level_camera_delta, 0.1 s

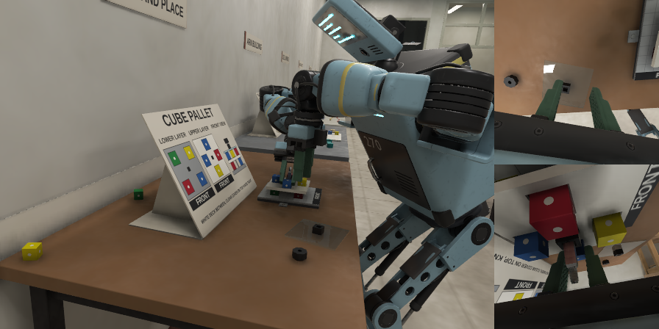R 136 290 1000, -18 72 -67, 96 0 -26, 24. L 145 219 814, -2 100 -1, 54 2 84, 40. Base. Camera 352, 1 24 97, 100 -5 0

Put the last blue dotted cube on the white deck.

R500502500500500500510 L500501500 B500500500
